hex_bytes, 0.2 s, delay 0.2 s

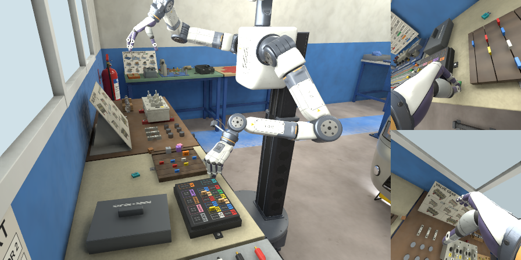R -240 90 1172, 0 100 0, -98 0 -19, 96, tips 15 -12 123, 21 106 124, 4 106 125, -13 107 122, -28 104 102. L 67 532 799, -1 100 -2, 74 2 67, 0, tips 14 -41 125, 17 -52 126, 6 -44 67, -10 -41 60, -21 -40 54. Base. Camera 1352, 0 39 92, 100 0 0

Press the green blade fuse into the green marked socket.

800800800800800800000800800800800800800800800800800800800800800800800800800800800800FFF80080080080680E8008008008007F48017FD7FE7F57F2800800800
